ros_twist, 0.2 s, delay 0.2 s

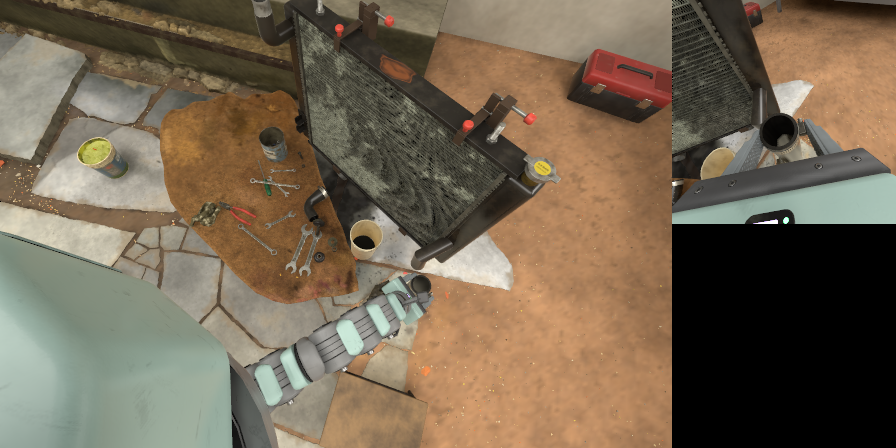R 495 160 430, 64 27 -72, 40 -92 0, 69. Base. Camera 229 55 1322, 6 36 -93, 99 -16 0

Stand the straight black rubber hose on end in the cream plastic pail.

twist: {linear: {x: 0.000, y: 0.000, z: 0.000}, angular: {x: 0.00, y: 0.00, z: 0.00}}
gripper: {position: 0.059}
cmd_vel: {linear: {x: 0.000, y: 0.000}, angular: {z: 0.33}}
